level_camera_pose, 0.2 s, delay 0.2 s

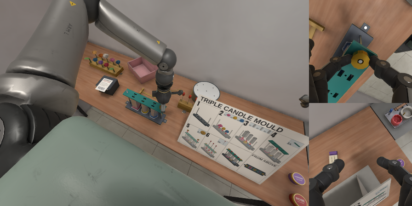R 593 399 227, 52 81 27, 52 -6 -85, 52, tips 0 -36 145, 23 103 129, 0 34 146, -23 103 129. L 42 594 372, 1 100 0, 1 0 -100, 24, tips 0 22 144, 23 -78 145, 0 -20 146, -23 -85 142. Base. Head 29 56. Camera 1532, 0 83 55, 100 0 0
R648600307552581527552494415052t500500500i500500500m500500500r500500500 L511649343501600500501500400024t500500500i500500500m500500500r500500500 B500500500 E500500

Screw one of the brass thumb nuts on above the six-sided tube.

R648600307552581527552494415053i500499500r500499500 L511648343501600499501499400026t500501500m500498500r500499500
